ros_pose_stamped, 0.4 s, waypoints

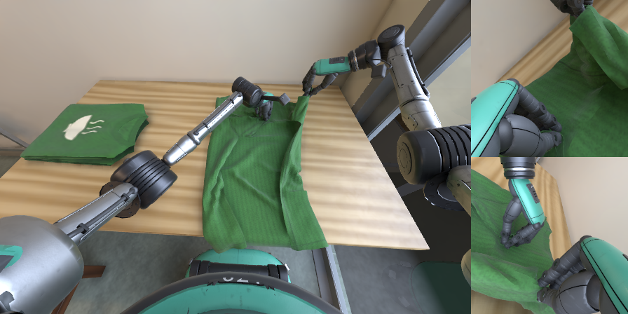R 676 -230 914, 12 21 -97, 26 94 24, 0, tips 15 38 125, 22 51 126, 4 49 126, -12 47 122, -28 49 110. L 647 -93 824, 7 -18 -98, -91 39 -14, 0, tips 14 -39 125, 21 -50 125, 3 -49 126, -13 -47 122, -28 -49 109. Base. Head 3 46. Camera 149 4 1249, 57 4 -82, 5 -100 -1
right_pose: {position: {x: 0.6757, y: -0.2296, z: 0.9135}, orientation: {x: 0.139, y: 0.983, z: 0.114, w: 0.047}}
right_gripper: {position: 0.0000}
right_thumb: {thumb_x: 0.0150, thumb_y: 0.0380, thumb_z: 0.1251}
right_index: {index_x: 0.0218, index_y: 0.0508, index_z: 0.1258}
right_middle: {middle_x: 0.0040, middle_y: 0.0494, middle_z: 0.1260}
right_ring: {ring_x: -0.0124, ring_y: 0.0471, ring_z: 0.1219}
right_little: {little_x: -0.0279, little_y: 0.0492, little_z: 0.1095}
left_pose: {position: {x: 0.6471, y: -0.0932, z: 0.8236}, orientation: {x: 0.543, y: -0.834, z: 0.096, w: 0.021}}
left_gripper: {position: 0.0000}
left_thumb: {thumb_x: 0.0145, thumb_y: -0.0387, thumb_z: 0.1251}
left_index: {index_x: 0.0209, index_y: -0.0498, index_z: 0.1255}
left_middle: {middle_x: 0.0033, middle_y: -0.0490, middle_z: 0.1261}
left_ring: {ring_x: -0.0128, ring_y: -0.0468, ring_z: 0.1221}
left_little: {little_x: -0.0275, little_y: -0.0492, little_z: 0.1095}
base: {forward: 0.0000, left: 0.0000, turn_left: 0.000}
head: {pan: 0.051, tilt: 0.798}

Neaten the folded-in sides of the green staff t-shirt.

right_thumb: {thumb_x: 0.0210, thumb_y: 0.0828, thumb_z: 0.0987}
right_index: {index_x: 0.0177, index_y: 0.0241, index_z: 0.1116}
right_middle: {middle_x: 0.0051, middle_y: 0.0361, middle_z: 0.1185}
right_ring: {ring_x: -0.0124, ring_y: 0.0470, ring_z: 0.1219}
right_little: {little_x: -0.0279, little_y: 0.0495, little_z: 0.1095}
left_pose: {position: {x: 0.6456, y: -0.0944, z: 0.8239}, orientation: {x: 0.543, y: -0.834, z: 0.092, w: 0.019}}
left_thumb: {thumb_x: 0.0155, thumb_y: -0.0467, thumb_z: 0.1221}
left_index: {index_x: 0.0209, index_y: -0.0478, index_z: 0.1245}
left_middle: {middle_x: 0.0043, middle_y: -0.0500, middle_z: 0.1251}
left_ring: {ring_x: -0.0128, ring_y: -0.0528, ring_z: 0.1221}
left_little: {little_x: -0.0285, little_y: -0.0542, little_z: 0.1095}
base: {forward: -0.0002, left: 0.0000, turn_left: 0.000}
